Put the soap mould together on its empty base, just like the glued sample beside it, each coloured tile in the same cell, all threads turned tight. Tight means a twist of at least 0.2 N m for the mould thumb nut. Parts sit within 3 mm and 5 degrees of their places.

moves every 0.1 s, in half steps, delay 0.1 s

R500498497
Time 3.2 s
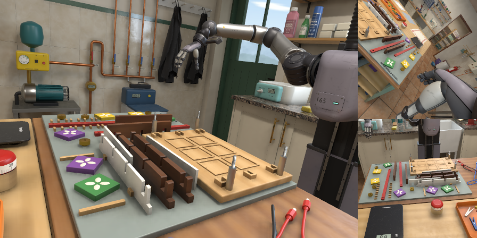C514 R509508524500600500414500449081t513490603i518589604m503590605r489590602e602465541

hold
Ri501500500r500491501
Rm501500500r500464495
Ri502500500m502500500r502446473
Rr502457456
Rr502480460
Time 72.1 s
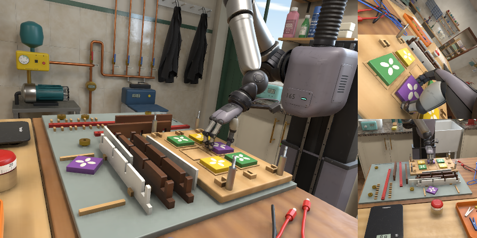C514 R532552403495600497417494445051t515508605i517572605m503572605r491534555e539448458

R504476496519498497500
R504488496514498498500
R503504497
hold
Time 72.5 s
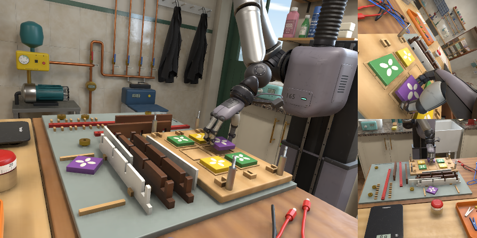C514 R532548402496600507417500444051t516508605i517572605m503572605r491534555e545444456

R500506500
hold
hold
hold
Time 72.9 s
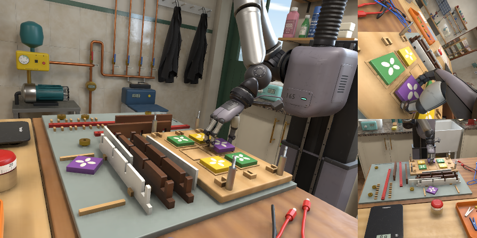C514 R532550402496600508417501444051t516508605i517572605m503572605r491534555e544445455

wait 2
R501504501500496497500
R500508503502492496500
R500508500
R499504496499496499500
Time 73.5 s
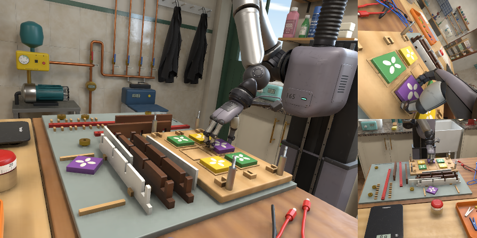C514 R532551403497600509419503442051t516508605i517572605m503572605r491534555e544445456

R500504497493500498500
R501504501487500498500
R501504504486500496500
R501504504489500497500
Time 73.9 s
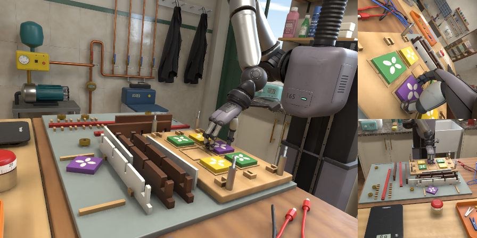C514 R532552403498600504419501441051t516508605i517572605m503572605r491534555e541446457

hold
Ri501499500m500501500
Ri502499500
Rm501501500
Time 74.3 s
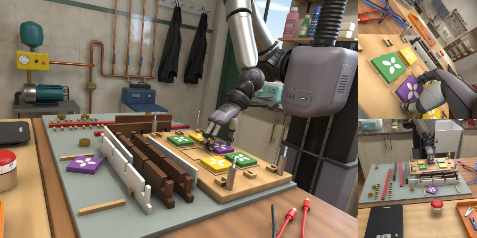C514 R532552403500600500419500441052t516509605i517574605m503573605r491534555e539447459

Ri502495500m501498500
Ri501492500m501495500
Ri500489500m500493500
Rt500509499i499491500m500494500
R501500499t500503500i500498500m500499500
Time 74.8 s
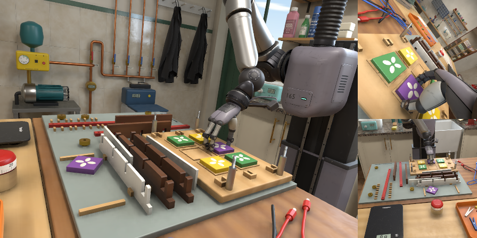C514 R532552403500600500419500441052t516510605i519574605m504574605r491534555e539447459

R501498499t500501500i500502500m500502500
R503484500t500499500i500504500m500504500
R501468499t500498500i500504500m500505500
R501446499t500496500i500505500m500505500
R501432499t498492500i501503500m501503500
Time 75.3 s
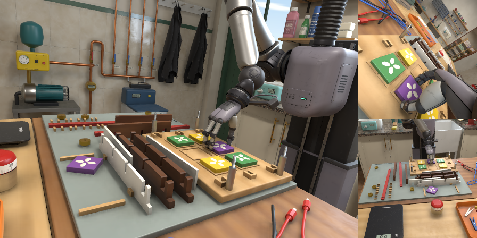C514 R532550403500600500419500441057t516508605i519577605m504577605r491534555e540446460

R503424500t497493500i501501500m501501500
R503422500i501499500
R501432499t498498499
R501446499
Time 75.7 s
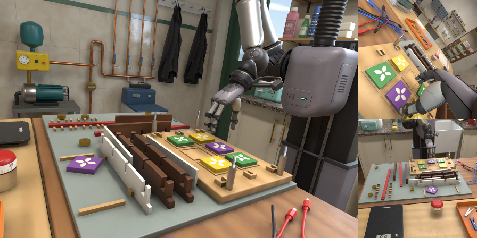C514 R532537403500600500419500441067t514500605i520579605m505580606r491534555e549437467

R501468499
hold
hold
hold
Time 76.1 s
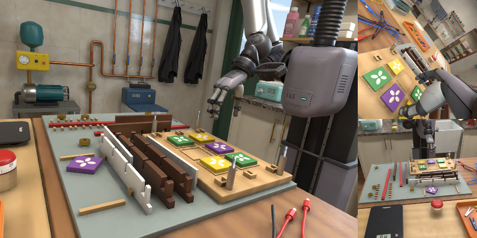C514 R532530403500600500419500441067t513500604i520579605m505580606r491534555e552434472

hold
hold
B504503500
B513511500
B524520500
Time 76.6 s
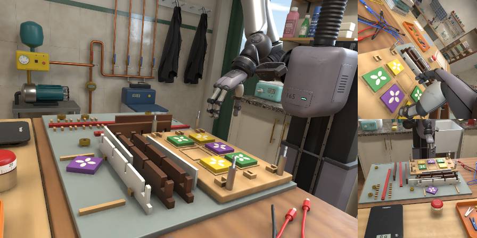C514 R532530402500600500419500441067t513500604i520579605m505580606r491534555e552434471

B531524500
B529523500
B519515500
hold
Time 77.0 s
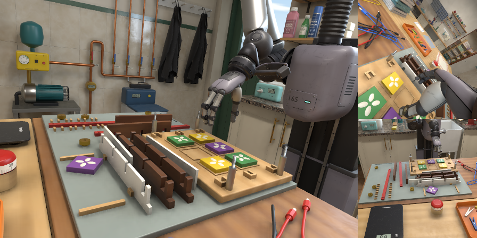C514 R527531386500600501419501441067t513500604i520579605m505580605r491534555e548434457

hold
hold
hold
hold
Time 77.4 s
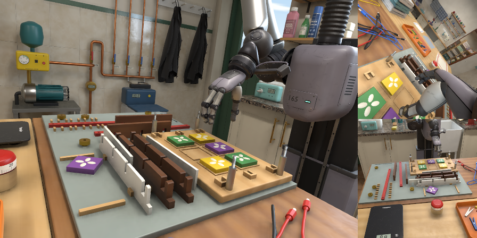C514 R527530387500600500419500441067t513500604i520579605m505580606r491534555e547434455

hold
hold
hold
R488502495500504500500
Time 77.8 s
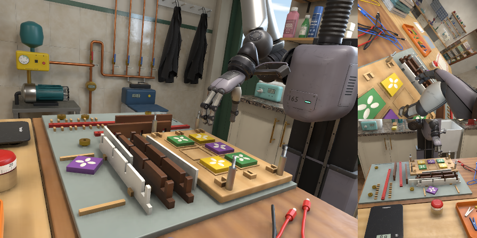C514 R527530387500600500419500441067t513500604i520579605m505580605r491534555e547434455

R469504490500508500500
R440510484500516500500
R415512477500522500500
R395516473501528501500
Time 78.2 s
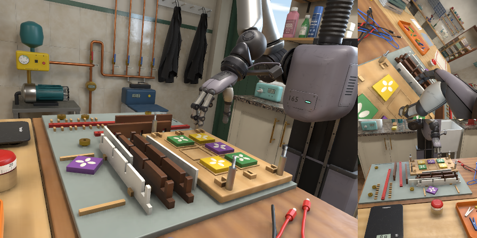C514 R520531385500600500416500446067t513500604i520579605m505580606r491534555e545436453

R387516470500530503500
R383518471500532503500
R383516471499532501500
R383516471499530501500
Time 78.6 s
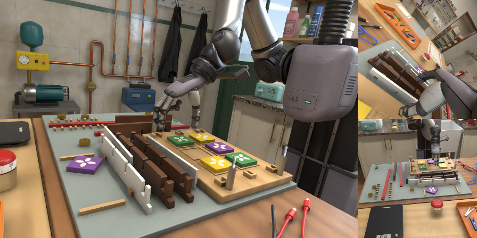C514 R499535379500600501407500463067t513500604i520579605m505580605r491534555e538442446

R384516469500530503500
R384516469500530503500
R384518469500532503500
R385520471500532503500
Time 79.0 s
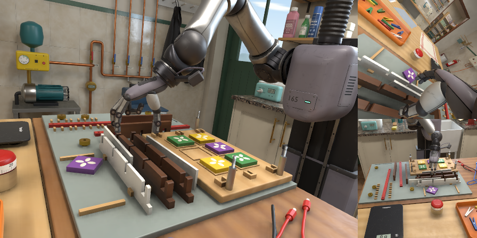C514 R478538374500600501402500481067t513500604i520579605m505580606r491534555e529454439

R391526471500530503500
R411544475499524501500
R436560482499518501500
R465562491
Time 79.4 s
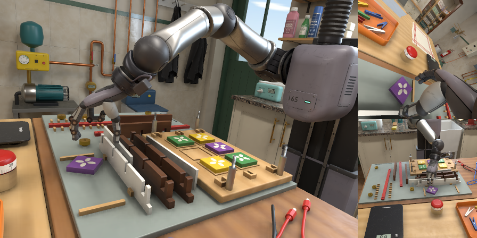C514 R459544369500600501400500499067t513500604i520579605m505580605r491534555e523472429

R486550496
R499528499
R501512499500500503500
hold
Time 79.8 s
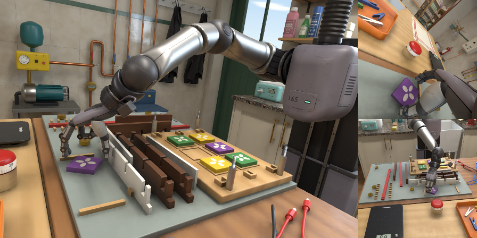C514 R456552368499600501400499502067t513500604i520579605m505580605r491534555e522482426

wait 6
R503496500
hold
hold
hold
R504506499
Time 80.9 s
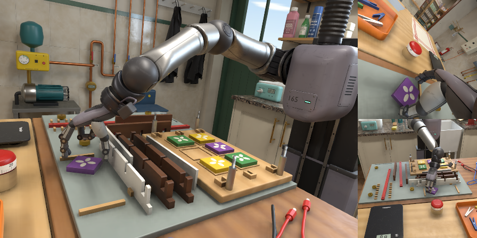C514 R456553368499600501400499502067t513500604i520579605m505580605r491534555e522483425

R504512499
R504518499
R503518500
hold
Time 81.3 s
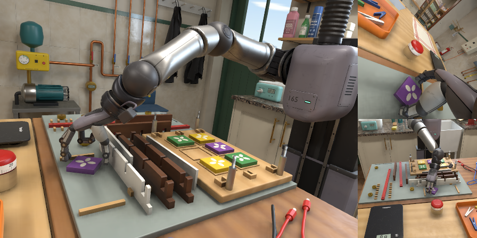C514 R456555368499600501400499502067t513500604i520579605m505580605r491534555e522484425

R503506500
R503500500
hold
hold
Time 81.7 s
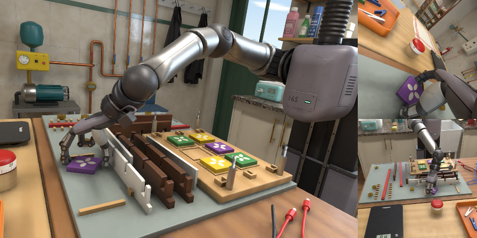C514 R456557368499600501400499502067t513500604i520579605m505580606r491534555e522485425

Rt501509500i498493500m499492500
hold
Rm499494500
hold
Rt500504500i499498500m499498499
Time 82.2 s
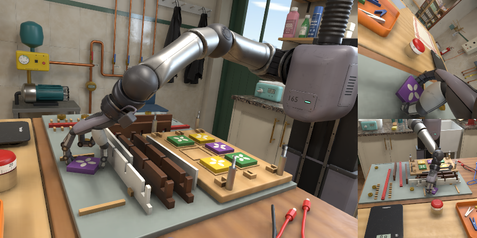C514 R456557368499600501400499502054t514507604i518573605m504573606r491534555e522485425

Rt500506501i499497500m499497499
Rt500507501i499496500m499496499
Rt500509500i499495500
Rt500510500
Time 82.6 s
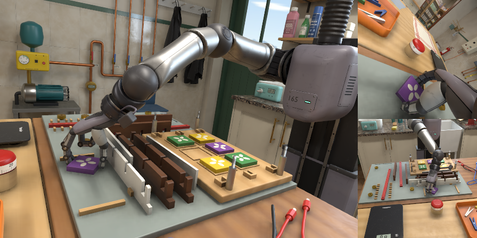C514 R456556368499600501400499502053t514507605i517573605m503572605r491534555e522485425

Rt500511499i501494500m501496500
hold
hold
R501482501
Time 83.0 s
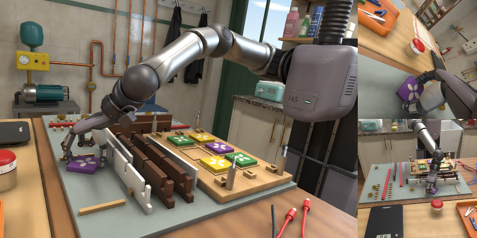C514 R456556368499600501400499502052t514508605i518573605m503573605r491534555e522485425

R504464502
R511434503500498500500
R524418508500494500500e509424522
R551424518501486501500
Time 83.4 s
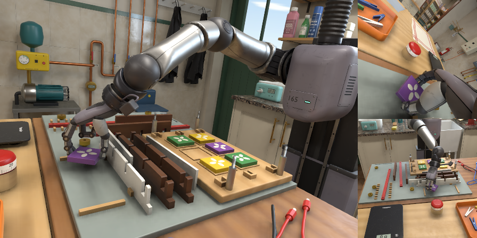C514 R457549368499600501400499501052t514508605i518573605m503573605r491534555e522481426

R580446530503478500500
R605472540504472499500
R615488545504468499500
R619498546506466500500
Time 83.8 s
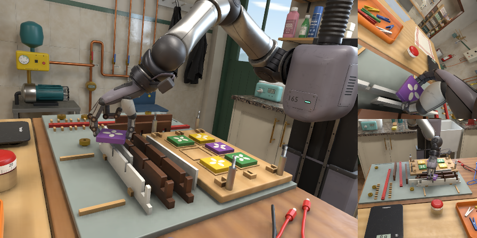C514 R471541374498600502401498487052t514508605i518573605m503573605r491534555e526462434

R622500546506466500500
R622500546507466499500
R621500545506466497500e546442534
R618500545506466497500
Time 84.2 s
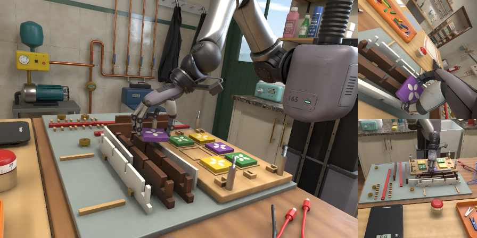C514 R492540383497600505406498467052t514508605i518573605m503573605r491534555e533448441

R617504543506466497500
R607520539506468497500
R589536533506474497500
R556546520503484497500
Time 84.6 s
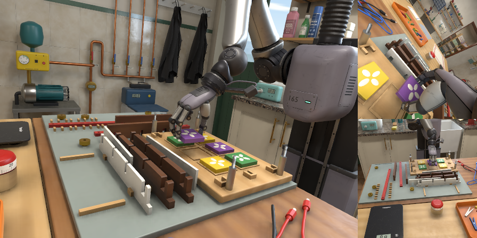C514 R512542390496600507415500448052t514508605i518573605m503573605r491534555e540440447

R525544507
R508530500
hold
hold
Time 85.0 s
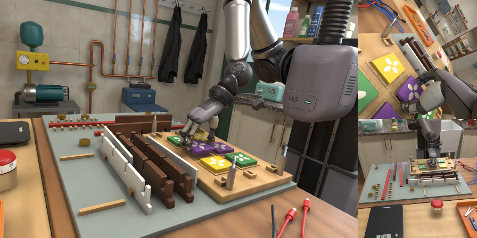C514 R517549392497600508417502444052t514508605i518573605m503573605r491534555e537443445

hold
R501500499
hold
hold
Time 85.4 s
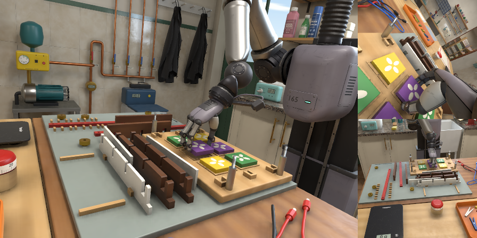C514 R517550392497600508417502444052t514508605i518573605m503573605r491534555e537443445

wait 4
R500500500
hold
hold
hold
R500504497501500501500
R500508497503500500500
R499508496
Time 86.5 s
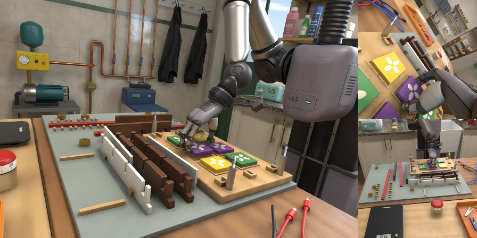C514 R517550392497600508417502444052t514508605i518573605m503573605r491534555e537444445

R497504494
R500504497494500500500
R501504501489500499500
R503504503487500498500
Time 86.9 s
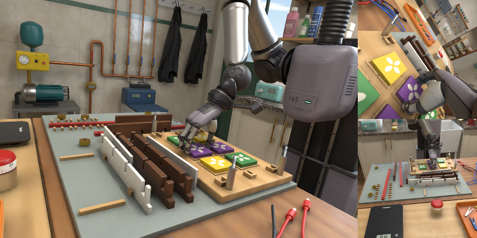C514 R516552392497600507417501444052t514508605i518572605m503572605r491534555e536445443

R501502504489500497500
hold
Ri500499500m500499500
Ri499499500
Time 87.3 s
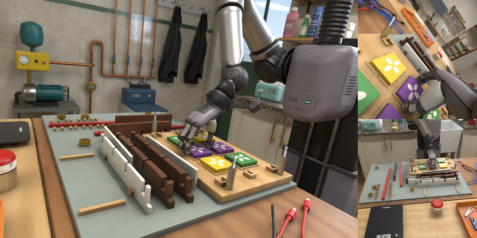C514 R516552392499600501417499444052t514508605i518572605m504573605r491534555e532447448

hold
Ri499496500m499497500
Ri500494500m499495500
Ri500491500m500493499
R501500499t500507500i500498500m501498500
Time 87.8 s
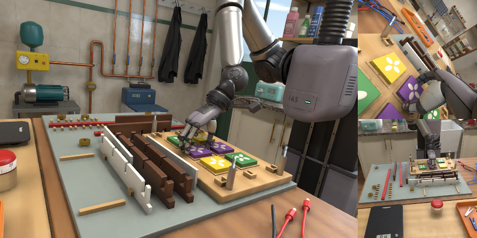C514 R516552392499600501417500444052t514509605i517573605m503574605r491534555e532447448

Rt500502500i500499500m501500500
R501498499t500499500i500502500m500501500
R501486499t500498500i500503500m499502500
R500470497t500497500i500504500m499504500
R493446490t500496500i499504500m500505500
R488432481t500493500i501503500m501503500
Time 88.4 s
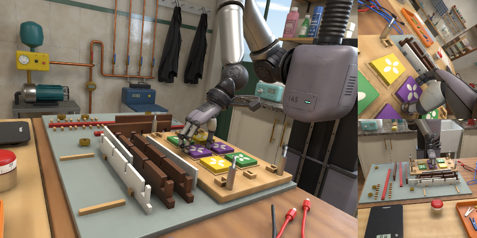C514 R516550392499600501417500444057t514507605i517577605m503576605r491534555e534445448

R488444481t499494500i502501500m502501500
R495470488m502500500
hold
Ri501500500
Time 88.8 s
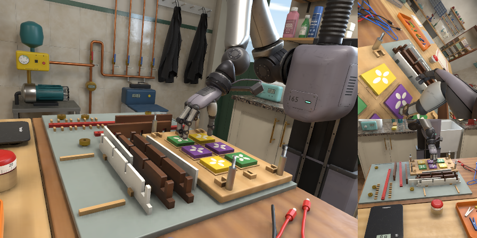C514 R515541389499600501417500444066t513500605i519579605m504579605r491534555e541439449

hold
R500498497t500503500i501495500m500496500
R495498488t500511500i500488500m500488500
R484498476i500488500
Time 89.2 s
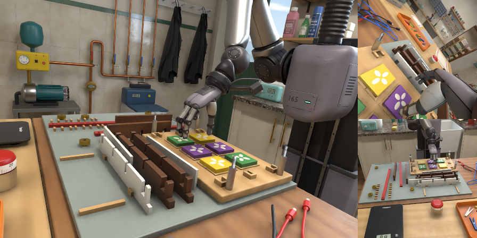C514 R514541389499600501417500444063t513501605i520576605m505577605r491534555e541439449

R468498456500502500500t500510500i500488500m500488500e493514468
R454496437t500509500i500488500m500488500e488522457
R442496420t500510500i500495500m500495500
R438494413499500499500t500509500i500495500m500494500
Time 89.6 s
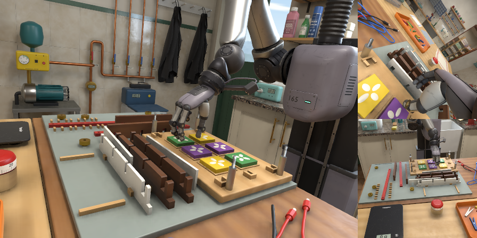C514 R508540381499600501417500445035t513514605i520561605m505561606r491534555e541441444

R436494410t500503499i500496500m500496499
R437496411499502499500t501516495i499488497m500488496r500501498
R442506420t500506499i500498500m500497499r500500501
R451520434t501515496i499495498m500495498r500500499
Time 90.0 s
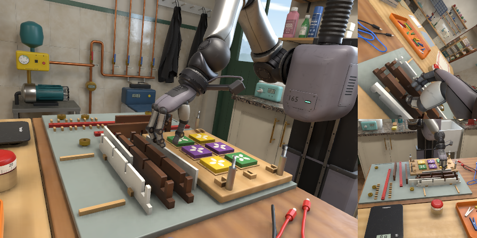C514 R496540365500600501416501445014t513526603i519552604m505553603r491534554e535449436

R470528457t499494502i501505501m500505502r500500501
R487530479
R497520494
hold
